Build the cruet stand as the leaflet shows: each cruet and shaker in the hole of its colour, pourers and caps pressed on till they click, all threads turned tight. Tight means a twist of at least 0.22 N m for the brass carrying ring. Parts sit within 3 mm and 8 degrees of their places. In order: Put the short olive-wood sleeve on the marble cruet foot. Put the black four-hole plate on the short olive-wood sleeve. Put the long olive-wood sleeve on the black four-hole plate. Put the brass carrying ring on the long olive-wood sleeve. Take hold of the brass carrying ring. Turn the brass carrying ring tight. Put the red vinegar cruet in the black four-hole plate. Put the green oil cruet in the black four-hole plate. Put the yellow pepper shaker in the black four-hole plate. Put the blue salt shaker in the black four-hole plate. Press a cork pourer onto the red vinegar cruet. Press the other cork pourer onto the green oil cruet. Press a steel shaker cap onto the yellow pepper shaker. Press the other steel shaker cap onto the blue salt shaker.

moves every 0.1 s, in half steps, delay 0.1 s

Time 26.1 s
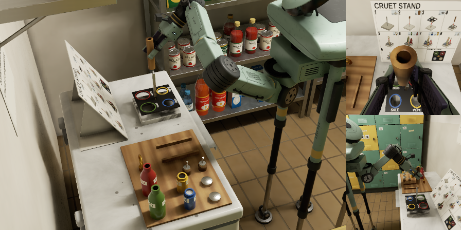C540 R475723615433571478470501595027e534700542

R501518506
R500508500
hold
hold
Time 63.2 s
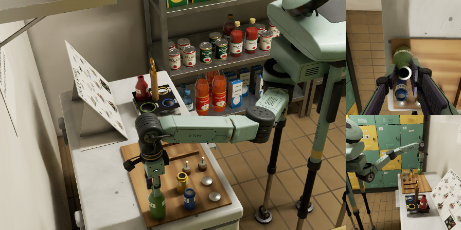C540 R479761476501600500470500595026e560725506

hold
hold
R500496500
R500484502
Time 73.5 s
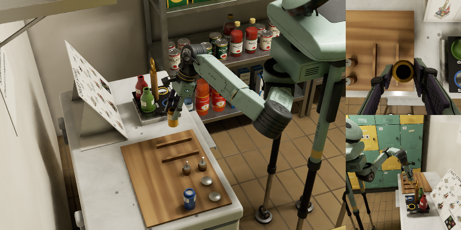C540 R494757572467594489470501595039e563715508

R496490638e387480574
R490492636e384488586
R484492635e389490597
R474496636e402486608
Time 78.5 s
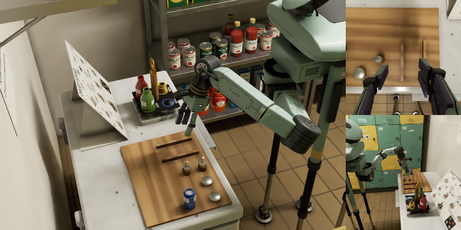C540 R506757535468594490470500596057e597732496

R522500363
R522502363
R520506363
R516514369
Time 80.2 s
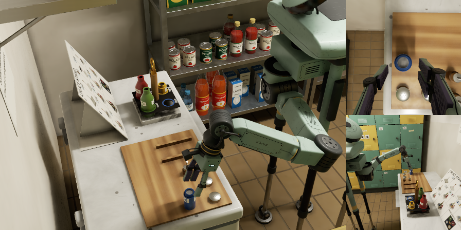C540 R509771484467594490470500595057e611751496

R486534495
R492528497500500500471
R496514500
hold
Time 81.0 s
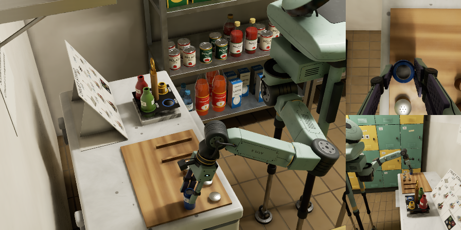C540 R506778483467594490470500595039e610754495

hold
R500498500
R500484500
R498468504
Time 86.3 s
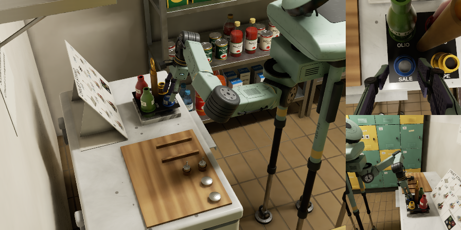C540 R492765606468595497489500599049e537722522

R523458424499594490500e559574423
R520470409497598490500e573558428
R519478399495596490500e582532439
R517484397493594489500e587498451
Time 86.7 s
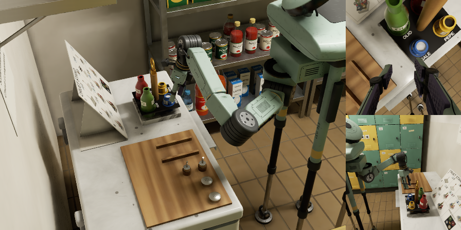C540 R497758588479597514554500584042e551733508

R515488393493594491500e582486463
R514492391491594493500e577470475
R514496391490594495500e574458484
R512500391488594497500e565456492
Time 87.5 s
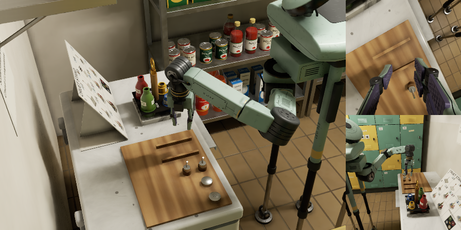C540 R502757543504599510593500464042e579722501

R509526398489598507500e545496494
R508534410489594507500e541506492
R506542426491588509500e541510492
R504546450493570507500e531520491
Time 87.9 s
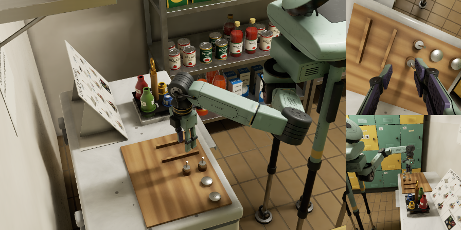C540 R504764524502600502551501414042e587723499

R502544474495546506500e517526491
R499532492498524502500
hold
hold
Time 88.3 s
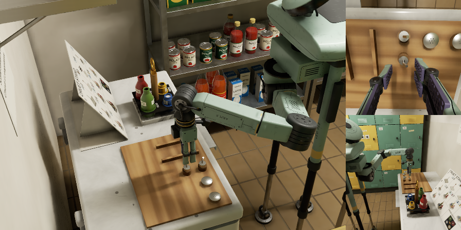C540 R504770521500600500530500405042e590728498

hold
R500520500500500502500
R500540500
R500552500
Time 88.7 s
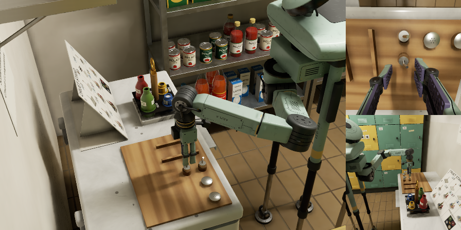C540 R504774521500600500530500405042e590730497

R500552500
R500544500
R500528500500500500471
R500514500
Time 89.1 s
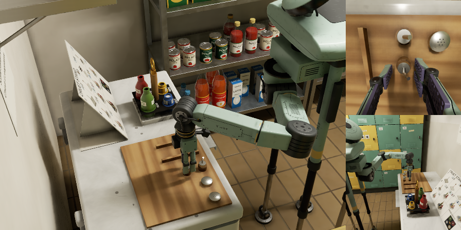C540 R504783521500600500530500405042e591734496

hold
hold
hold
hold
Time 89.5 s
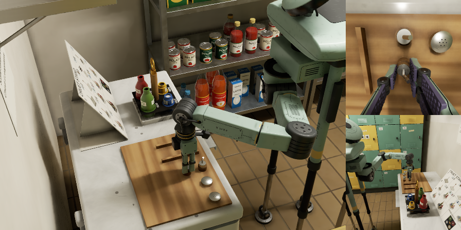C540 R504784521500600500530500405023e591734496

hold
hold
R500498500
R500486500
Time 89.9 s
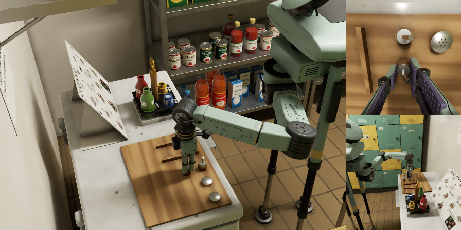C540 R504784521500600500530500405022e591734496

R500470502500496500500
R495450512500480500500
R490438525500460500500
R476430550500438500500
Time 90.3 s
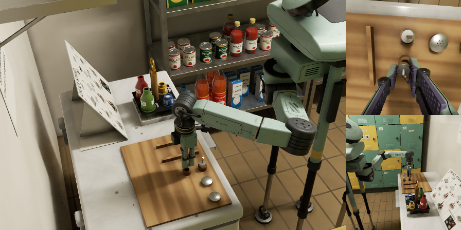C540 R503774523499600500544500410022e589728497

R464436571500426500500
R452440586500418500500e438422539
R450446588500418500500e428444538
R448450592502418500500e421466535
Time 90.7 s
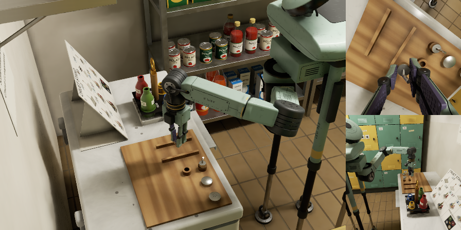C540 R495761539500600499585499447022e576714504

R443454595502418500500e413484534
R444458593500418500500e412486542
R445458596500418502500e413486549
R445458598500418502500e413492553
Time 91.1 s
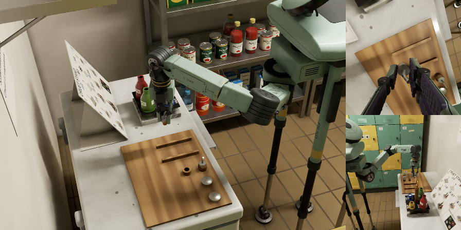C540 R483752560501600500600500504022e557711513

R447462598500420502500e420484561
R449464600502420500500e422488567
R451464602500418502500e427484574
R453468604500416502500e427492578
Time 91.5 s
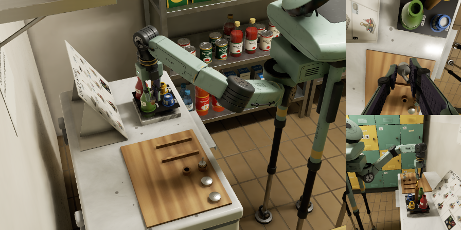C540 R472744580501600500581499558022e540708528

R457472603500418502500e437488581
R462476607500416502500e442490585
R466480607500418502500e448494588
R475490606500418502500e458494585
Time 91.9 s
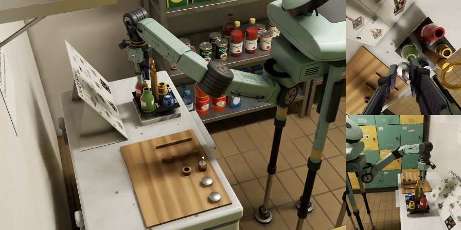C540 R463739603501600500534500594022e527706546

R479500603500418502500e467494579
R488516589500424502500e468510561
R494532564502438502500e475520534
R499540538502456500500
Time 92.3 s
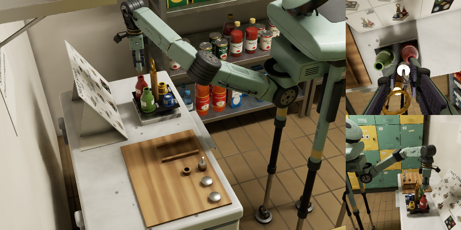C540 R460741621500600500481500598022e520707559

R499534516502476500500
R500520504500490500500
R500506498500496500500
hold
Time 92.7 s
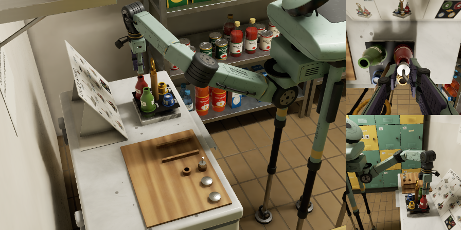C540 R460746623500600500470500595022e519709560

hold
R500502500
R500506500
R500508498498500500500
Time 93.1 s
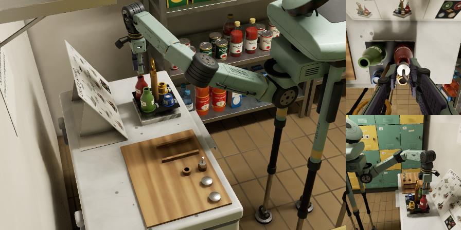C540 R460746623500600500470500595022e520709559

R500510498
R500510500
R500512500
R500510500
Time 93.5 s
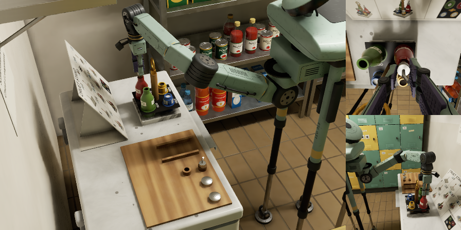C540 R460749623500600499470501595022e519710559

R500510500
R500512500
R500512500
R500512500
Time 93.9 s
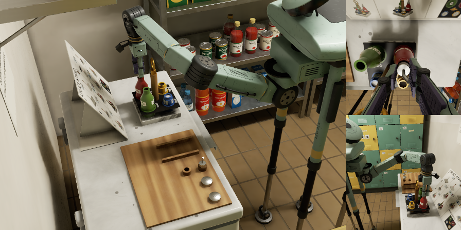C540 R460751623500600499470501595022e519711558

R500510500
R500512500
R500516500
R500520500
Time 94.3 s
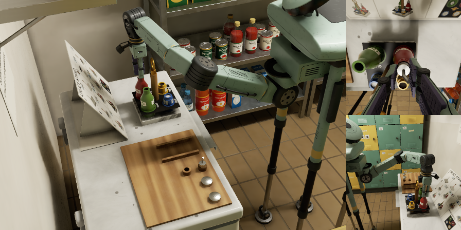C540 R461752623500600499470500595022e519711558

R500524500
R500528500
R498500500
hold
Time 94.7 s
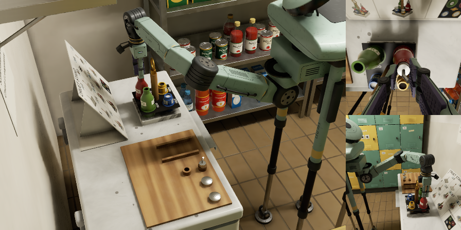C540 R460752623500600500470500595022e519711558

hold
hold
hold
hold
R502500500500500500518
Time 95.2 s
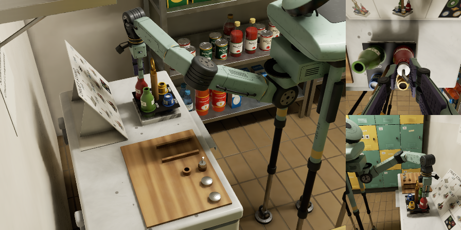C540 R460752623500600499470501595022e519711558

hold
hold
hold
hold
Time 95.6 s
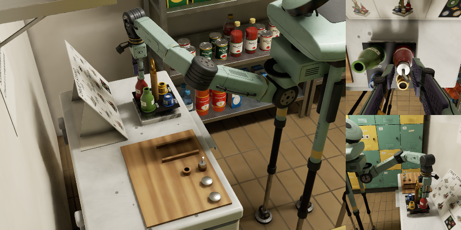C540 R461752623500600499470501595040e519711558

hold
R500490500
R500470500
R501442494500508500500
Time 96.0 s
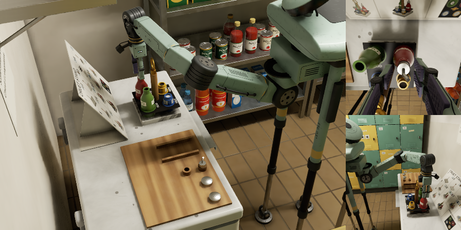C540 R460749623500600499470501595040e519710559

R502416482500522502500
R504418458500540504500
R508450426500556504500
R515488401500568504500
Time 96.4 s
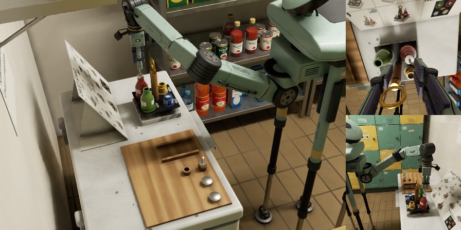C540 R462734615498600500496500600040e523705556

R524516388499576506500
R534530389501578506500
R540536393503580506500
R546536394504582504500
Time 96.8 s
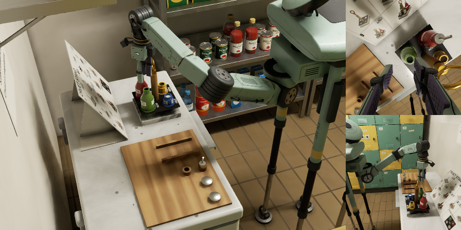C540 R468739592493600503550501587040e533712532

R551534398502582502500e560552407
R559532401502584500500e569538418
R565528403500586498500e583520427
R566522409500584498500e588506439
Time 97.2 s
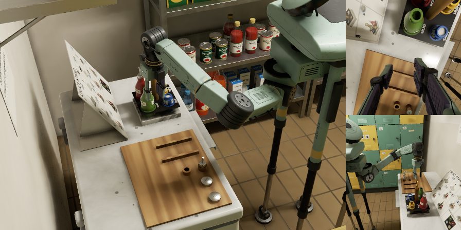C540 R480746571495599509590501543040e548720514

R570520410498586498500e593498448
R572520414498586498500e592494458
R578520413496590498500e592498464
R578520416494588499500e591500470
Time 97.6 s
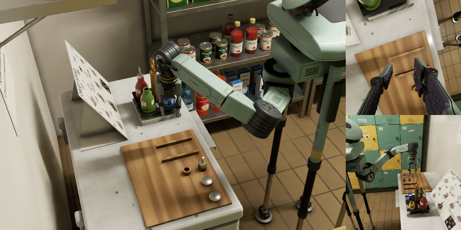C540 R495750553500600509598501482040e568720504

R576524416492588501500e597500474
R571532420494586501500e598502481
R569542420494586501500e602508485
R563552425494580503500e599510491
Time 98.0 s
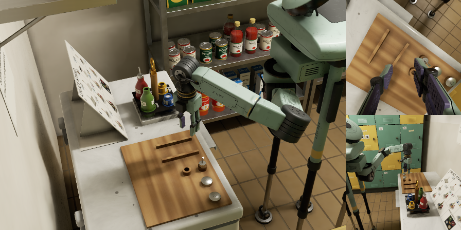C540 R511757535502600503569501427040e589722499

R550560436496572504500e583522491
R534560455496558502500e561518495
R516552475498538502500e534512499
R505532490498520500500e514506499
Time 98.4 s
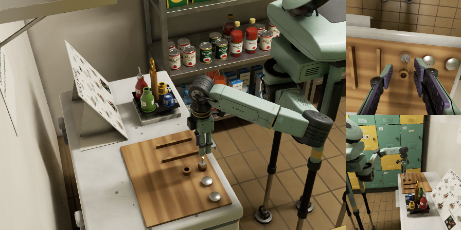C540 R519768526500600500533500406040e603725498

R500514498500508500500e504504498
R500502500
hold
hold
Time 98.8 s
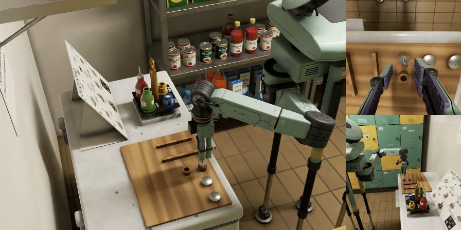C540 R519770525500600500530500405040e603726498

R500520500
R502540500
R502554500
R500554500
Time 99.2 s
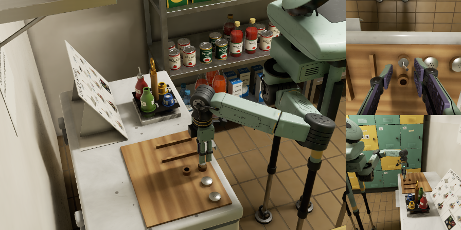C540 R519777525500600500530500405040e604729497

R500542500
R500530500500500500473
R500516500
hold
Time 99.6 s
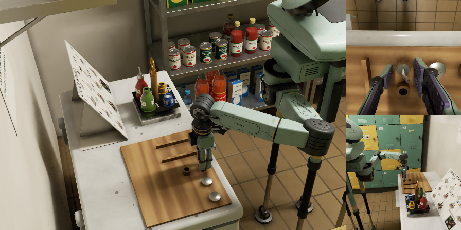C540 R519784525500600500530500405036e604733497

hold
hold
hold
hold
